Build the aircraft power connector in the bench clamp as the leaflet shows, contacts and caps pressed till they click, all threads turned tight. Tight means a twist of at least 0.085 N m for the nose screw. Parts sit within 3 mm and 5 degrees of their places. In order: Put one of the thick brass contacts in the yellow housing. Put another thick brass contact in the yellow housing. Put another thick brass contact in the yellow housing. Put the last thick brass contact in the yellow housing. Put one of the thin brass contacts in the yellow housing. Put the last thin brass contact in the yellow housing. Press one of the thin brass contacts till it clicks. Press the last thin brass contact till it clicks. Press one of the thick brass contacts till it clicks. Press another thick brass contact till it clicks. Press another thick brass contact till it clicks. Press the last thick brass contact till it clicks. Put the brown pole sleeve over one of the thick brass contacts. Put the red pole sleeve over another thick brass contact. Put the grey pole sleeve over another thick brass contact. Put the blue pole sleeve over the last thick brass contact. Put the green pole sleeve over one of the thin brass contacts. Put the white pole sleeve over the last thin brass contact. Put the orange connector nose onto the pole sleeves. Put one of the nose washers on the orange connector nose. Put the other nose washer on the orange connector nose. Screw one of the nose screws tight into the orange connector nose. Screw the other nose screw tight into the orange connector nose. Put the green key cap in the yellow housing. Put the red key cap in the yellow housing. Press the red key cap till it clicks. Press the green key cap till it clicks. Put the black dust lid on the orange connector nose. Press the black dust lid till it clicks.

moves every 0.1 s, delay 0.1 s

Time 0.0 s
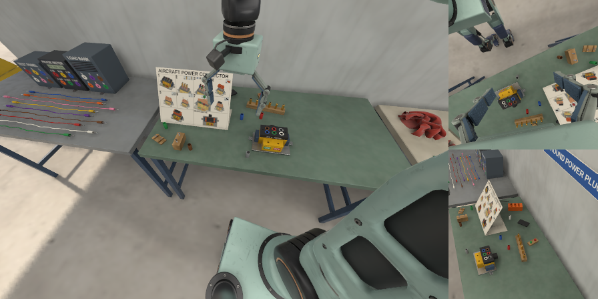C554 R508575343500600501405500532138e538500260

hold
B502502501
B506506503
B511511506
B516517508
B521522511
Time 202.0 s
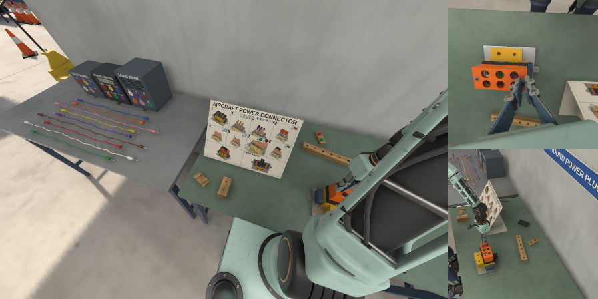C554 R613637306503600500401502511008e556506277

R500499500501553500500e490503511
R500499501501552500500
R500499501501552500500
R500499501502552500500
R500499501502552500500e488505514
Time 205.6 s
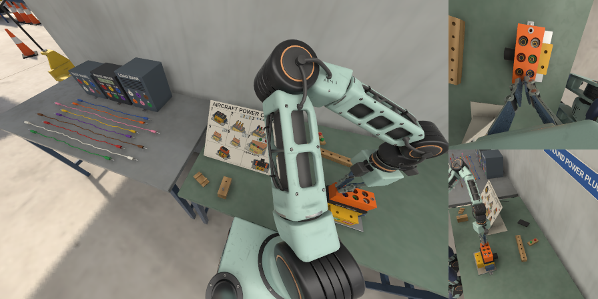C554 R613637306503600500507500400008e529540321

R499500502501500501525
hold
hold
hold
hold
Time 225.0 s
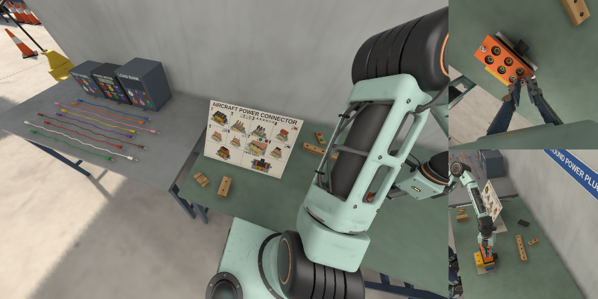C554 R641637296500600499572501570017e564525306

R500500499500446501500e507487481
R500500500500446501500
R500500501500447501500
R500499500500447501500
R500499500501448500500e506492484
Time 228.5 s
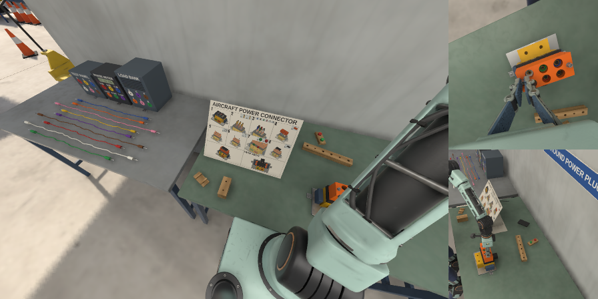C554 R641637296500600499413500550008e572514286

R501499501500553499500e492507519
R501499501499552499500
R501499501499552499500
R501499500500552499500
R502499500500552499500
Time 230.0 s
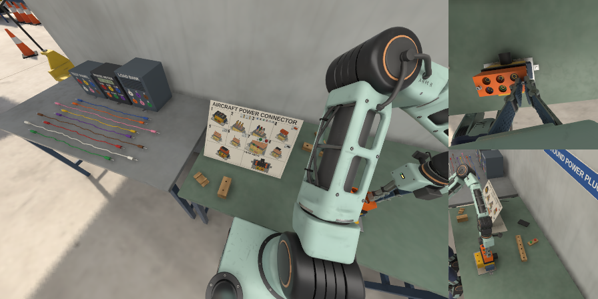C554 R641637296500600499596500471008e562533315

R501498500500552499500
R501498500500553499500e496521515
R501498500499552499500
R501498500499552499500
R501498500500549499500
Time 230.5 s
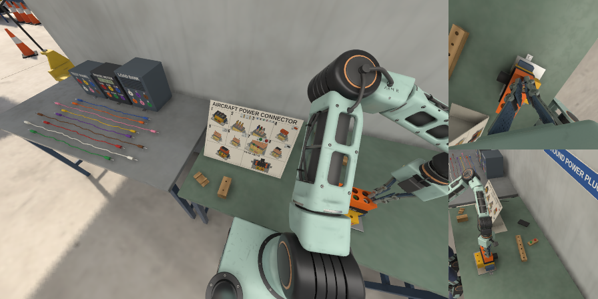C554 R641637296500600499530499404008e560544323

R501498501500530499500e498512507
hold
R501498501500502500500
hold
hold
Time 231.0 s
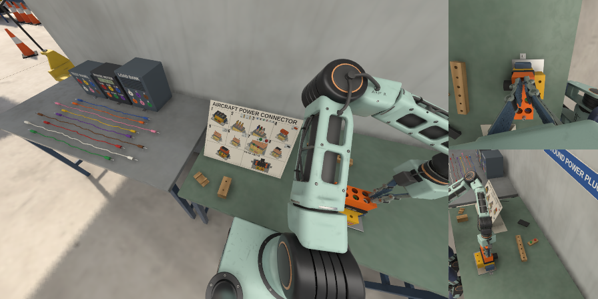C554 R641637296500600499493499400008e559549326

R501498501500499499510
R501498501500499499509
hold
hold
R499501499500496501500
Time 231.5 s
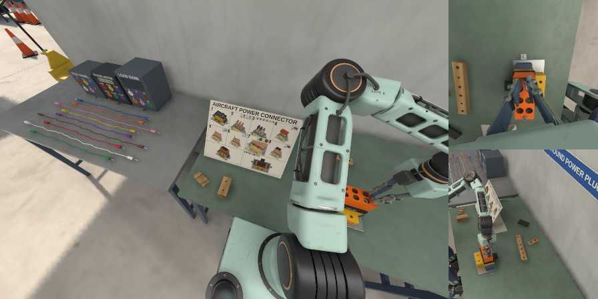C554 R641637297501600499493499400017e559549326

R499501499500478501500
R500500499500458500500
R500500499500449500500e501481489
R499500500500447501500
R499500500500446501500e502482488
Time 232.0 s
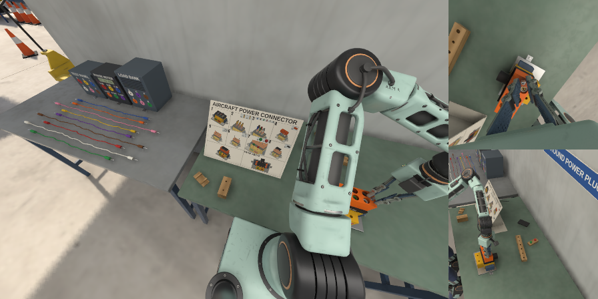C554 R641637296500600499552499414017e560543322

R500500500500446500500
R500500500500446500500
R500500500500447500500
R500499500500447500500e504482483
R500499500500447501500
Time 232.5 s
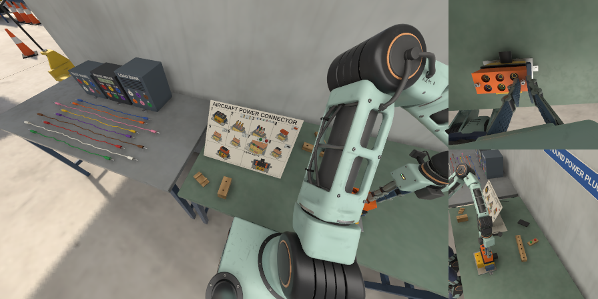C554 R641637297501600499600499497017e561532314

R500500500500446501500
R500500500500447500500
R499500499500447500500e505485482
R499500500500447501500
R500500500500447501500
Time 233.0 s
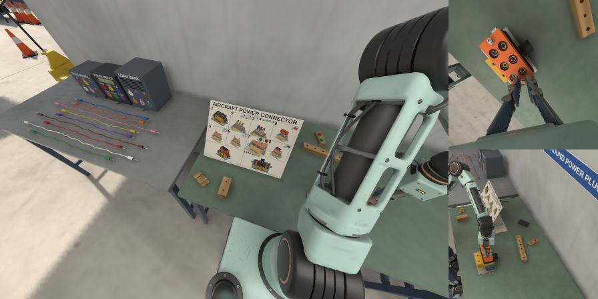C554 R641637296501600499556501583017e564523304

R501499500500447500500
R500499500500446500500e506489482
R500500500500447501500
R500501500500447501500
R500500499500447501500
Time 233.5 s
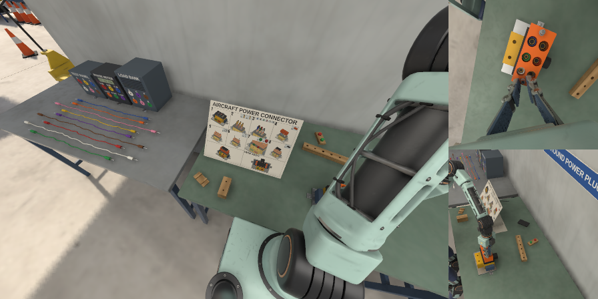C554 R641637296500600498461502592017e568517294

R499499499500447501500
R500500500501447500500e505494485
R500500500501447500500
R500500500500447501500
R500500500500447501500
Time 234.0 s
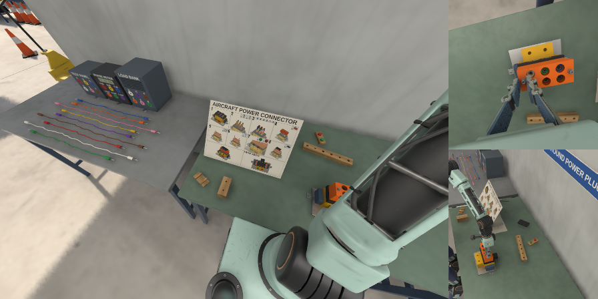C554 R641637296501600499402501518017e572513285

R500500500500447501500
R499499500500447500500
R500500500500450500500
R500500500500468500500
hold
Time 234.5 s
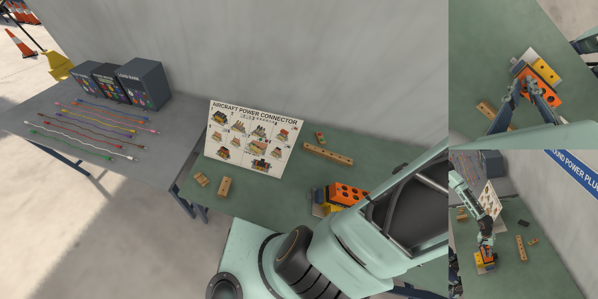C554 R641637296501600499428499431017e576511278

hold
R500500500500500500500
hold
hold
R500500500500500500483
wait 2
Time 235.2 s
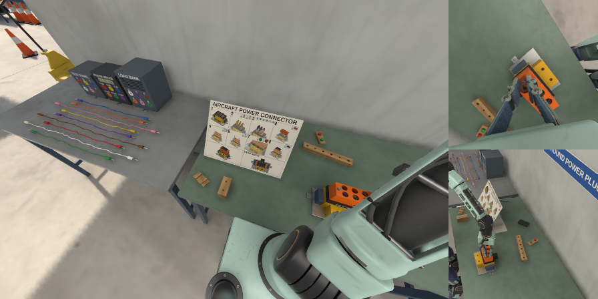C554 R641637297501600499431500428016e576511277

R500500500
hold
hold
R500500500500502500500
R500500500500508500500
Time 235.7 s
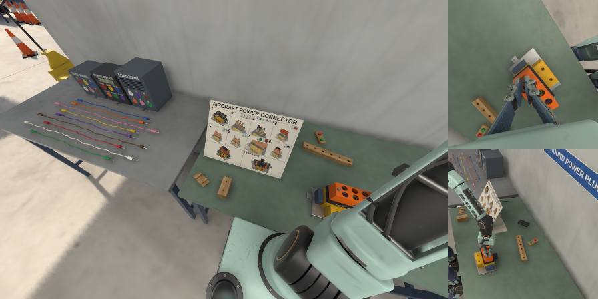C554 R641637296501600499431500428008e576511277

R500501500500517500500
R500501500500532500500e496503511
R500501500500545500500
R500501500500551499500
R500501500500552499500
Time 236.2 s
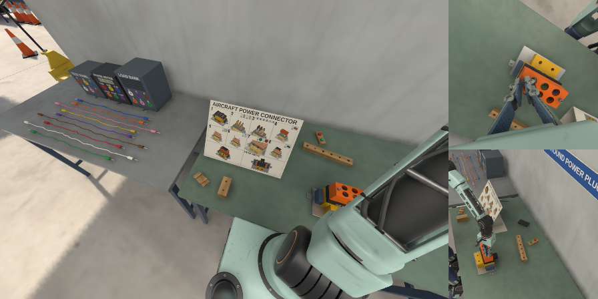C554 R641637296500600499406500466008e574512280

R500501500500551499500
R500501501500552500500e494506517
R501501501500553500500
R501500501499552499500
R501500501499551499500
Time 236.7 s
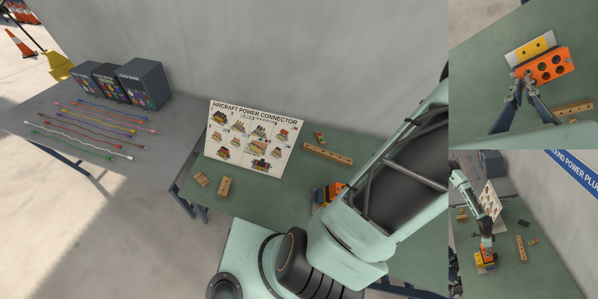C554 R641637296500600499419500559008e571514288

R501500500500552499500
R501500500500552499500e493510520
R501500500500552499500
R501500500499552499500
R501500500499552499500
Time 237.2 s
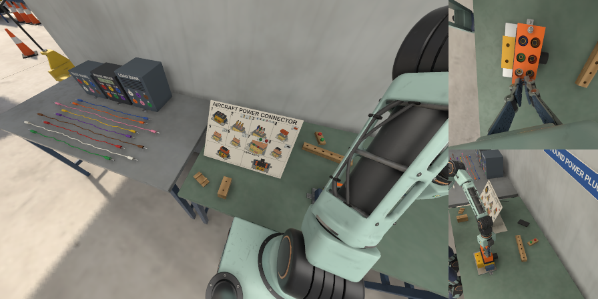C554 R641637296500600499502501600008e567519297

R501500500500552499500e493514521
R501500500500552499500
R501500500499552499500
R501500500499552499500
R501500500500551499500e494519520
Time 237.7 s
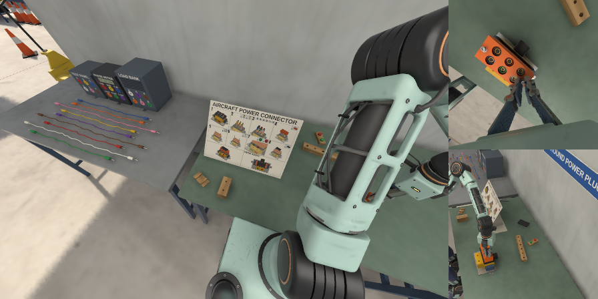C554 R641637296500600499584500554008e564526307

R501500500500552499500
R501500500499552499500
R501500500499552499500
R501500500500551499500e496520516
R501500500500552499500
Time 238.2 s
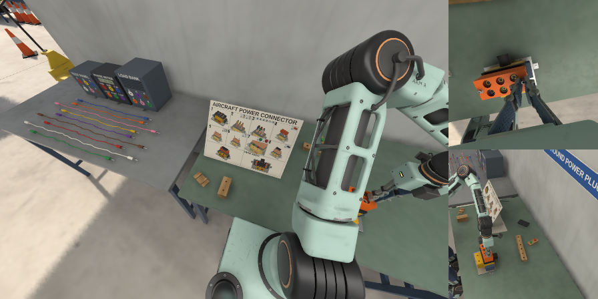C554 R641637296500600499592499462008e561536317

R501500500500552499500
R501499500500552499500e498520513
R501499501500552500500
R501499501500548500500
R501499501500531499500
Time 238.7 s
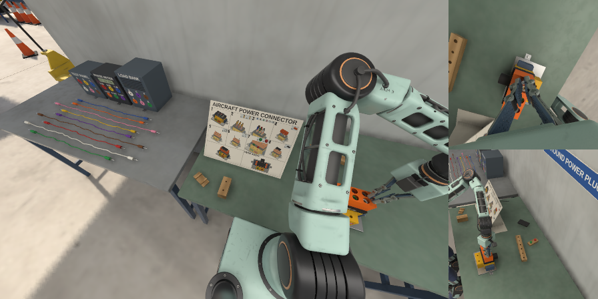C554 R641638296500600499520499402008e560546324

hold
hold
hold
R501499501500500500510
R501499501500500500508
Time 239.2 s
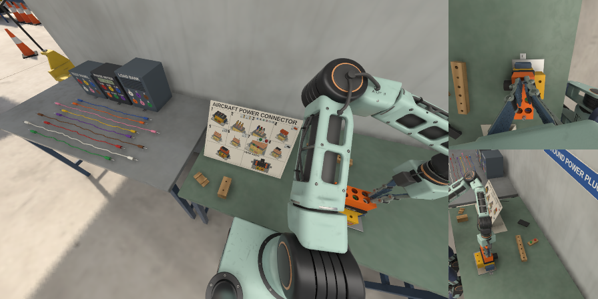C554 R641638296501600499492499400008e559549326

hold
hold
R499501499500487500500e500499499
R500501499500466500500
R500500500500452501500
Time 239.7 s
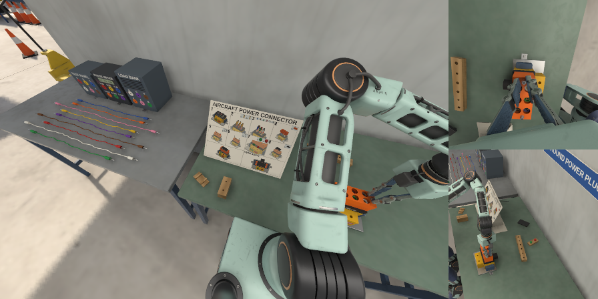C554 R641637296501600499506499400017e559548325

R500500500500447501500
R500500500500447500500e501482488
R499500500500447500500
R499500500500446500500
R500500499500446500500e503481485
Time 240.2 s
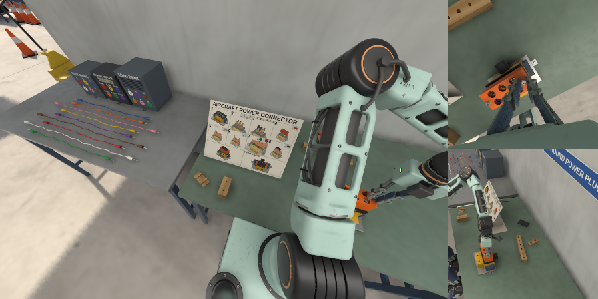C554 R641637297500600499587499450017e560538319

R500500499500447500500
R500500500500447500500
R500499500500448500500
R500499500500447501500e505484483
R500500500500446501500
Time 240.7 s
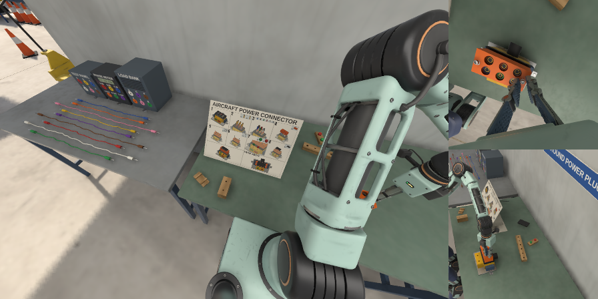C554 R641637297501600499589500546017e563528309

R500500500500447500500
R500500500500447500500
R499500500500447501500
R500500500500446501500e506489483
R500499500500446500500
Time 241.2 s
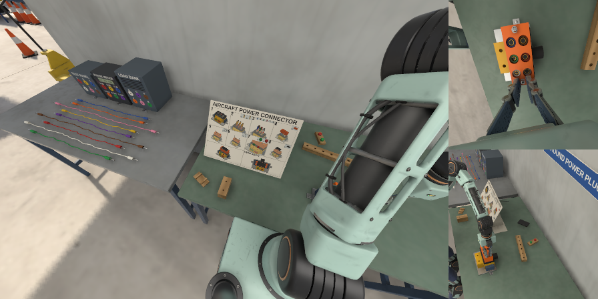C554 R641637296500600499510501600017e567520299

R500500500500448500500
R500500500500447501500
R500500500500447501500
R500500500500447500500
R500500499500447500500e505495486
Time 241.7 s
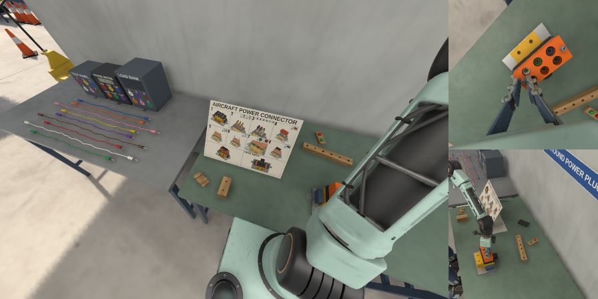C554 R641637297501600499422501562017e570515289

R500500499500447501500
R500500500500447501500
R500500500500446501500
R499500500500447501500
R500499500501447501500
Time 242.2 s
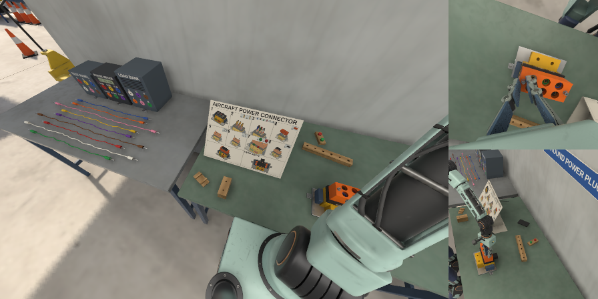C554 R641637296500600498405500468017e574512281

R500500500501459500500
R500500500500480500500
hold
hold
hold
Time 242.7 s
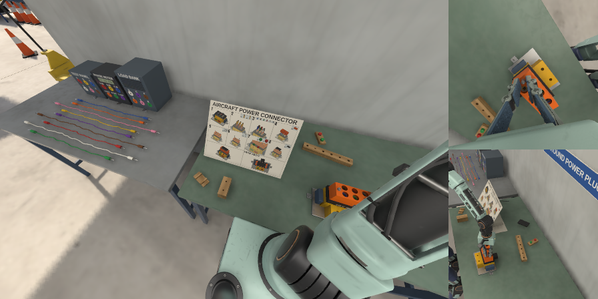C554 R641637296500600498431499428017e576511277

R500500500500501500483
hold
hold
hold
hold
hold
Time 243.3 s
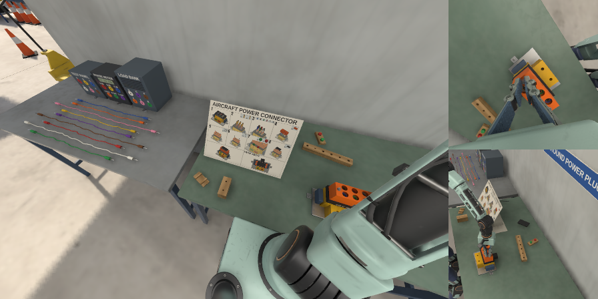C554 R641637297500600498430499428009e576511277

R500499500500504500500
R500499500500511500500e497500505
R500499500500524499500
R500499500500539499500
R500499500500549499500
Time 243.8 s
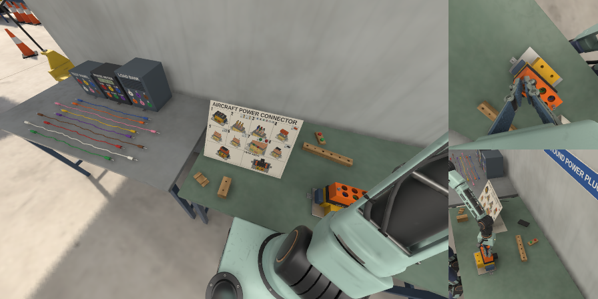C554 R641637296500600499418499443008e575512279

R500499500500552499500
R500499500500552499500e493504515
R500499500500552499500
R500499501500551499500
R500499501500552499500
